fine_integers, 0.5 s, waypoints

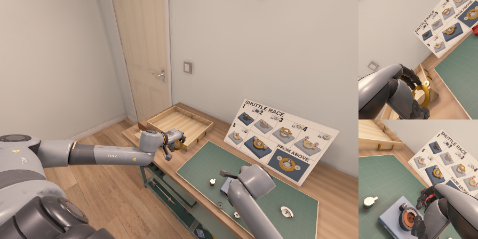R 527 -25 883, -1 -1 -100, 100 -3 -1, 4, tips 18 32 108, 25 61 109, 6 44 75, -13 40 67. L 556 304 927, 34 6 -94, -92 21 -32, 51, tips 17 -12 124, 27 -80 125, 6 -80 125, -14 -43 57. Camera 126 45 1440, 71 41 -57, 50 -87 0
52675,-2477,88304,22586,21824,-178,398,1758,3181,10792,2521,6089,10903,560,4370,7490,-1310,4029,6704,55638,30430,92691,-17822,21879,-2441,5146,1658,-1202,12361,2652,-7958,12480,560,-8038,12463,-1353,-4255,5663

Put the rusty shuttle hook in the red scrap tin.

52838,-2895,85127,22662,21699,-45,405,1756,3215,10811,2513,6091,10852,560,4372,7501,-1312,4029,6715,55657,30370,92709,-17820,21880,-2436,3654,1713,-2391,12264,2650,-7530,12455,560,-7414,12345,-1346,-4318,5711
